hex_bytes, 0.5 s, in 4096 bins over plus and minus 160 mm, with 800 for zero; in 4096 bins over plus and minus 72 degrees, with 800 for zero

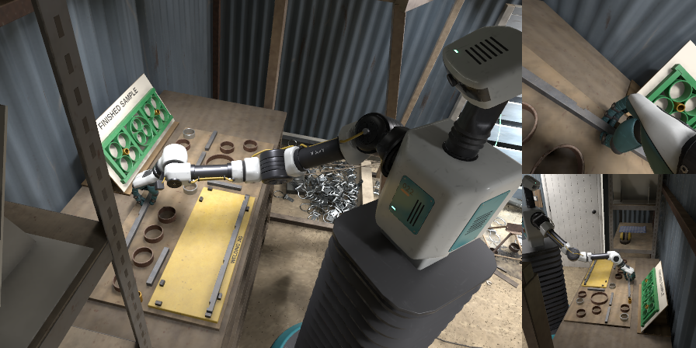R -308 928 877, 0 100 0, -99 0 11, 14, tips 15 32 124, 24 61 126, 6 62 126, -10 40 66, -21 40 59. Base. Camera 959, 6 66 75, 100 -9 0

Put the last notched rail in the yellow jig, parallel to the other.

8267F277F8038017DDFFF82A96A7587DA7337A77F27387AD8028057C180A7FF7DA800800800
